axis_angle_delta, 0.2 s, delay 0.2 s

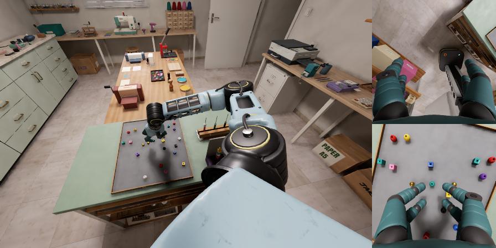R 489 -328 77, 34 -10 -93, -42 -90 -6, 31, tips 19 -23 131, 19 24 131, -19 24 131, -19 -24 131. L 402 319 359, 0 0 -100, 0 -100 0, 112, tips 19 66 131, 19 -66 131, -19 -66 131, -19 66 131. Base. Head -54 46. Camera 100 -65 620, 40 -57 -72, -81 -58 0

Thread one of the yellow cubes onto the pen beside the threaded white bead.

right position: -0.8 -2.9 -1.8; rotation: -0.79 0.05 -0.61 4.1; gripper: 3.1; index: 0.0 0.0 0.0; middle: 0.0 0.0 0.0; ring: 0.0 0.0 0.0
left position: 0.0 0.0 0.0
